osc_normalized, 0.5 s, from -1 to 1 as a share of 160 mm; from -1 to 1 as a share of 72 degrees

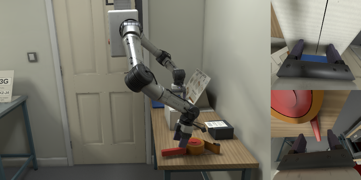R 258 -495 83, -29 -4 -96, 14 -99 -1, 65. L 365 -5 152, 0 0 -100, -100 9 0, 69. Base. Camera -1 -1539 680, 4 96 -28, 100 -5 -4

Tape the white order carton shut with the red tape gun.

[0.004, -0.015, -0.019, 0.000, 0.000, 0.000, -0.38, 0.000, 0.000, 0.000, 0.000, 0.000, 0.000, -0.48, 0.000, 0.000, 0.000]
